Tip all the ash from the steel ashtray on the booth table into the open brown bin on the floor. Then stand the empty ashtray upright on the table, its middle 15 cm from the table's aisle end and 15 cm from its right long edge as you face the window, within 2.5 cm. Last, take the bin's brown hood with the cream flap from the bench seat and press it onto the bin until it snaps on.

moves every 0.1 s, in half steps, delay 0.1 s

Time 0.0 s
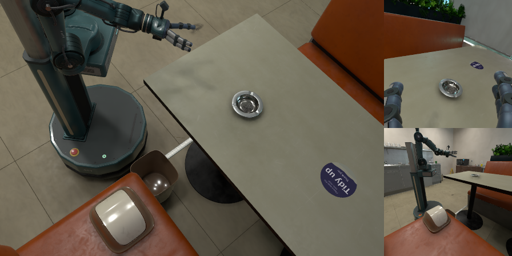C563 R511716443597515483488470405106t500437622i510562623m490562623e410677437

hold
R500506500
R500520500e500518500
R503534501e500536500
R503542501e500544500
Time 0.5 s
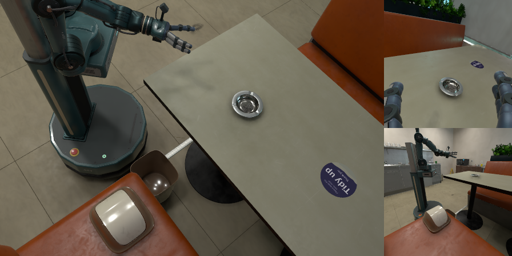C563 R511719443597515483488470405106t500437622i510562623m490562623e410679437

R500538500e497542499
R500526500e496532499
R500512500
hold
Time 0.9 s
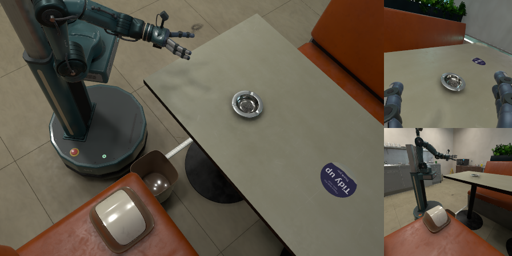C563 R511726443597515483488470405106t500437622i510562623m490562623e410688437

hold
hold
R502502499498500501500t500501500i500499500m500499500
R511506496494498506500t500509500i500491500m500491500
R523512492488496515500t500512500i500488500m500488500
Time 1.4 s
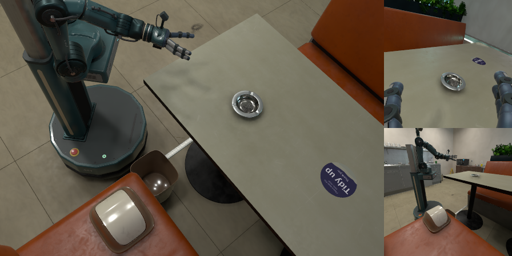C563 R512727443597515483489469406106t500437622i510562623m490562623e411688438

R530516488482494521500t500511500i500489500m500489500
R533520487479494524500t500509499i500490499m500490499
R533520487477494525500t500507499i500490499m500490499
R533520487477494525500t500506500i500489500m500489500
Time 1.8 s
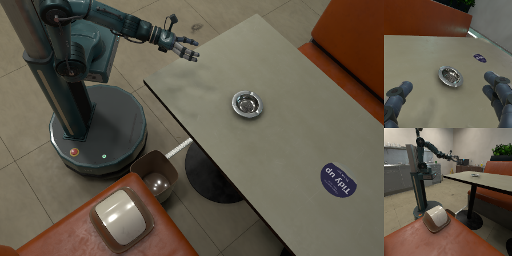C563 R517730441595527484497457410085t500450623i510549624m490549624e414688438

R535522486477494525500t500506500i500488500m500488500
R535522486477494525500t500507500i500488500m500488500
R535520486477494525500t500507500i500488500m500488500
R533520487476494523500t500508500i500488500m500488500
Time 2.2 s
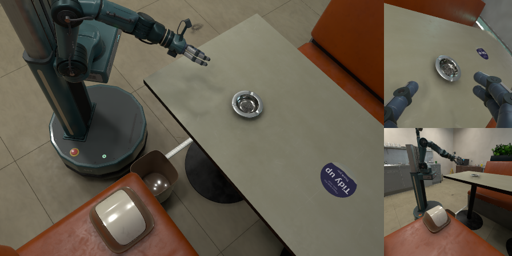C563 R525735438589541482511442419064t500457622i510536623m490536623e423689439

R533524487476492523500t500508500i500488500m500488500
R533526487476490523500t500508500i500488500m500488500
R534528489473490520500t500510500i500495500m500495500
R532532487472488518500t500512500i500495500m500495500
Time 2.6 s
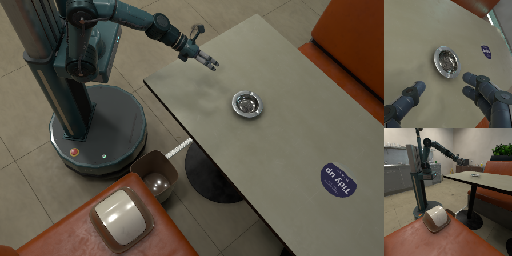C563 R533741434582553479527432432042t500466622i510523623m490523623e433689439

R530534488473486515500t500512500i500496500m500496500
R528534489473484513500t500504500i500498500m500498500
R528534489472482511500t500508498i500491498m500491498
R526536489474482511500t500504500i500499500m500499500
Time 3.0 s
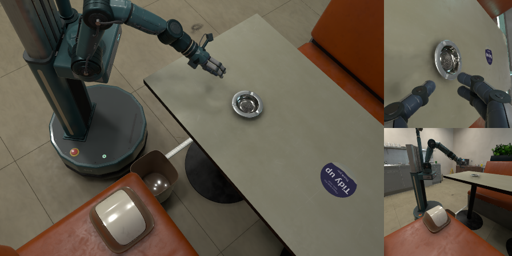C563 R541749431577559476544423453025t500478622i510518623m490518623e446692440

R524536490474484511500t500508497i500495498m500495498
R521534489476484510500t500517494i500489496m500489496
R518526492481486506500t500501501i500502501m500502501
R513520494487490504500
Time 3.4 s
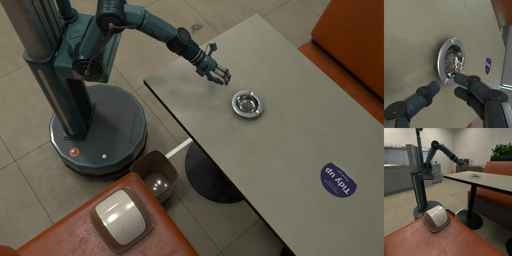C563 R546757429576560475554421472011t500486620i510512621m490512621e453694440

R506510498492494503500
Ri500504501m500504501
R498498501t500498500
hold
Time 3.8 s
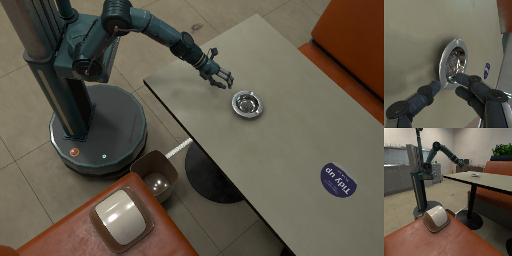C563 R548760428576560475557420481018t500484622i510516623m490516623e455696440

hold
hold
hold
R496496501
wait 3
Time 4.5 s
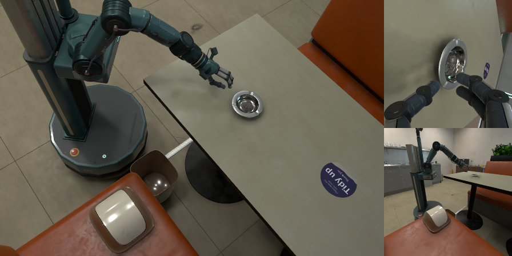C563 R548759428576560475557420480019t500483622i510516623m490516623e455696440

R506518492
R514534485
R518540479
R518540479
